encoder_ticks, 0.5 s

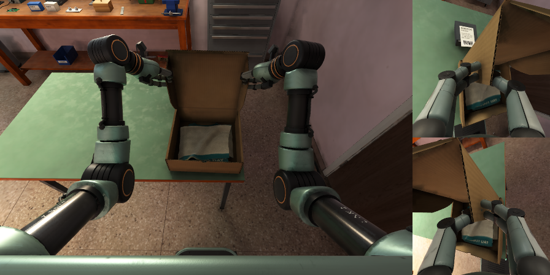R joints 36 -2 98 18 -97 102, 665 -146 313, 57 34 -75, 7 -93 -37, 0, tips 0 -7 144, 12 6 144, -12 10 145. L joints 39 0 92 24 -95 97, 679 143 312, 53 -40 -75, -16 -91 37, 1, tips 0 9 145, 12 -8 147, -12 -10 146. Torso joints 761. Base. Head 0 54. Camera 125 0 733, 58 0 -81, 0 -100 0
2461,2022,3165,2248,944,3205,0,0,-7,144,12,6,144,-12,10,145,2496,2045,3096,2316,962,3154,1,0,9,145,12,-8,147,-12,-10,146,761,0,0,2048,2049,2666

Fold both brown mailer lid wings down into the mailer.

2395,1996,3233,2222,988,3194,0,0,19,126,12,-9,137,-12,-10,136,2432,2029,3171,2298,998,3152,0,0,4,142,12,-5,146,-12,-6,144,761,0,0,2048,2048,2666
